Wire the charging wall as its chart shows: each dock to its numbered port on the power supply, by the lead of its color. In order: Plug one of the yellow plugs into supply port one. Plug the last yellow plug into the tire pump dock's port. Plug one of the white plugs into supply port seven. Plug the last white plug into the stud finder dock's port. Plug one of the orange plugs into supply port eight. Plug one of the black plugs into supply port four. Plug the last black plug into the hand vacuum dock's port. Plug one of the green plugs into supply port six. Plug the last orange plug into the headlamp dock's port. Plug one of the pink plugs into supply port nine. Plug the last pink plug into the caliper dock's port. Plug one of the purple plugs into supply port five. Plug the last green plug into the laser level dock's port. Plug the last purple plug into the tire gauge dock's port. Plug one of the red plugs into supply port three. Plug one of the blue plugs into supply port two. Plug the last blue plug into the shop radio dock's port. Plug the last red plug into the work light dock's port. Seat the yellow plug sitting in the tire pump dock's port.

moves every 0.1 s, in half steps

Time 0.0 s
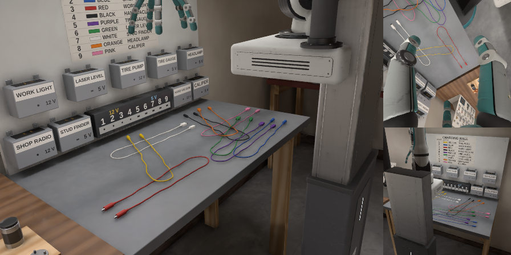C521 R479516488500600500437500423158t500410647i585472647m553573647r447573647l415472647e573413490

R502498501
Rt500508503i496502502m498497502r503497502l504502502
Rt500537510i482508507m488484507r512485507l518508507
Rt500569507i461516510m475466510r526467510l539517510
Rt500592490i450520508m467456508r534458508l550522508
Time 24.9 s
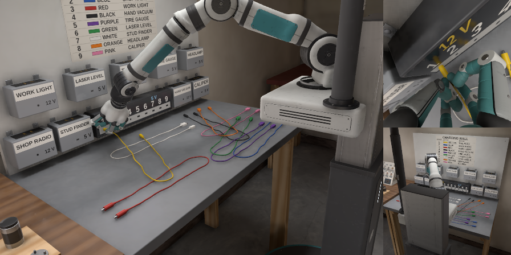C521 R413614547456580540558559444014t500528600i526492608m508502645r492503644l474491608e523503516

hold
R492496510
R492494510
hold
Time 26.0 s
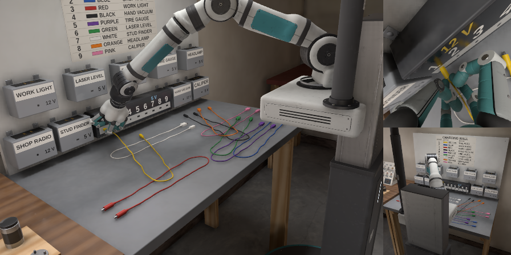C521 R412613548456580541558560444020t500528600i526492608m511506645r490508644l474491608e523504516

Rm505504500r495504500
Rm504504500r494503500
Rm504505500r493503500
Rm504506501r494503499
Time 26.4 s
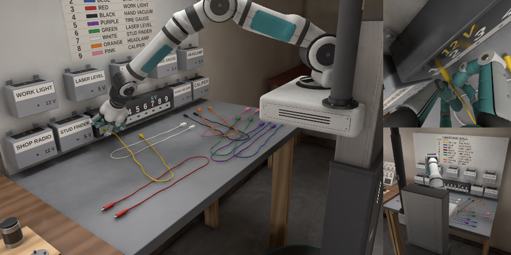C521 R412614549456580541558560445028t500528600i526492608m515510645r484511644l474491608e523504517

Rt500500499m500505501r499505501
Rm498504501r503505502
Rt500500501m496503501r505503502
Rt500500501r504501502
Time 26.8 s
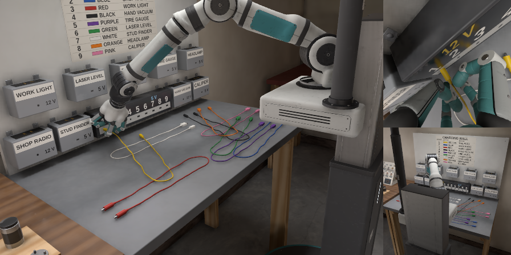C521 R412613549456580541558560445031t500528600i526492608m514516647r486516646l474491608e523504517

Rm498501500r503500501
R505494497
R514478490
R528462480
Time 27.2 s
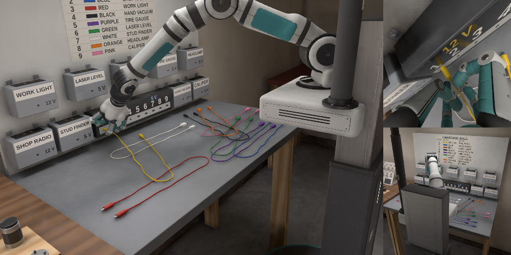C521 R413611547456580541558560445030t500528600i526492608m512516646r488516646l474491608e524502516

R548456463501502498500
R567458451t500500499
R586466457501506498500
R596476479501512496500t500499500
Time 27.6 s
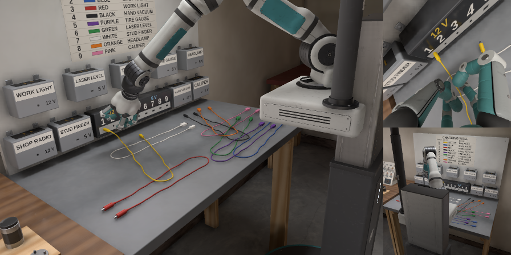C521 R429603538458580543556560443030t500528599i526492608m512516646r488516646l474491608e532488511

R587488525503522497500t500500501
R569498565503532499500
R547512585503534503500
R530524586505532504500
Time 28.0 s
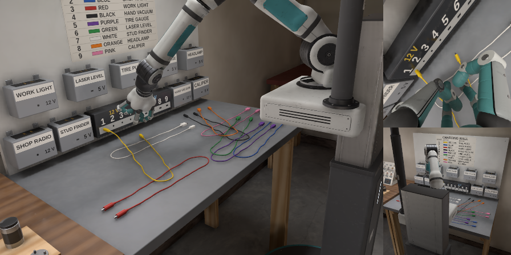C521 R442604553468579553542562433030t500528600i526492608m512516646r488516646l474491608e537483514

R520548559505522504500
R511564529503510503500
R505560510t500500499
R503544503500502500500
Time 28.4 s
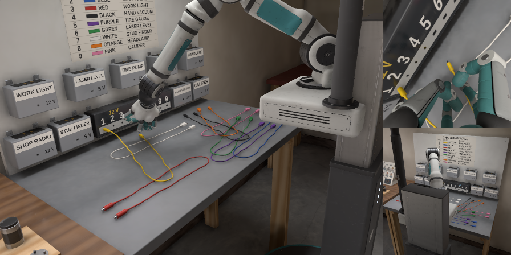C521 R444616559471577556536563431030t500528600i526492608m512516646r488516646l474491608e531491517

R504526499
R504510499
Rt500500501
R502498501
R502498501
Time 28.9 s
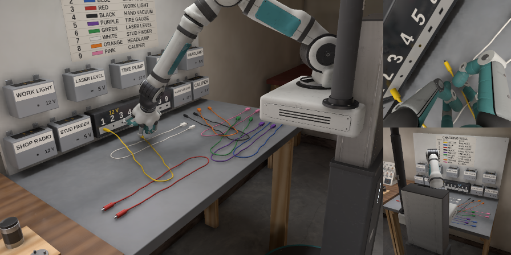C521 R444619559472577557536563431030t500528600i526492608m512516646r488516646l474491608e529493517

hold
R501500503
R498512512499498502500t500500499
R494526523
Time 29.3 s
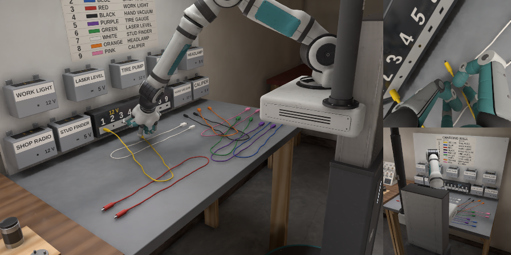C521 R444620560471577556536563431030t500528600i526492608m512516646r488516646l474491608e528494518

R495532521
R497532514
R496522511
R496510513t500500501
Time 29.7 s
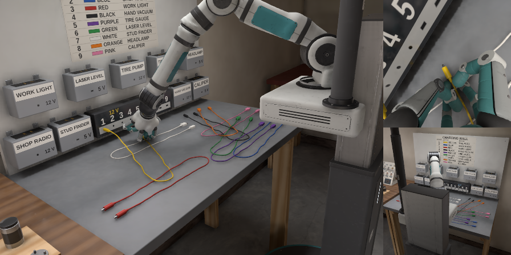C521 R442627564471577556536563431029t500528599i526492608m512515646r488515646l474491608e525500520

R498506512m499502501
Rm499504502r500502501
Rm498506502r500504502
Rt500500499m499508503r501506502
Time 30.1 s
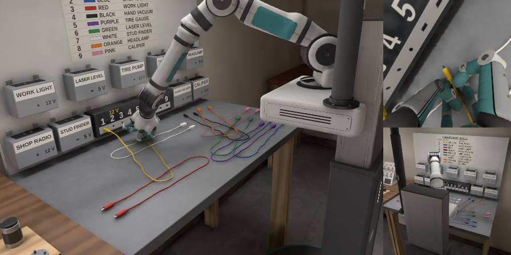C521 R441627565471578556536563431028t500528601i526492608m512514646r488514646l474491608e525500521

Rm493497500r506497500
Rm492494497r509491493
hold
Rm496499498r507495495
